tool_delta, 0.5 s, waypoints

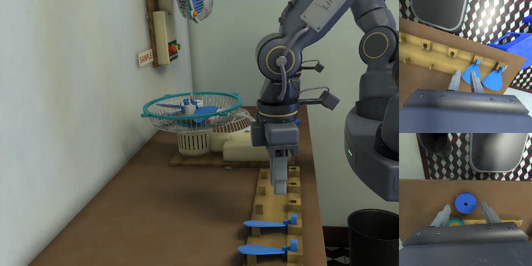R 267 370 1255, 0 100 0, -11 0 -99, 73. L 116 318 647, -1 100 2, -1 2 -100, 23. Base. Camera 407, -2 31 95, 100 8 0

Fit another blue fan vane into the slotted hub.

L514533522498501523500 B500500500
